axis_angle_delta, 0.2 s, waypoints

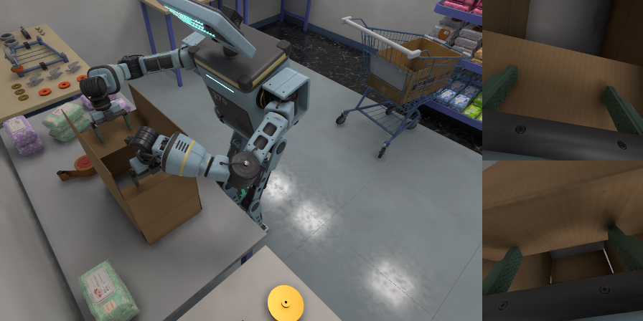R 529 -211 294, 1 26 -97, -100 3 0, 110. L 535 81 293, -1 -26 -97, -100 3 0, 110. Base. Camera 753 810 1098, -46 -51 -73, -74 67 -1

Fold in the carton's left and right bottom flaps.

right position: 0.3 -3.1 -2.0; rotation: -1.00 0.01 0.00 6.7
left position: 0.5 3.1 -2.1; rotation: 1.00 -0.01 0.00 6.7; gripper: 11.0
base: 0.0 0.0 0.0
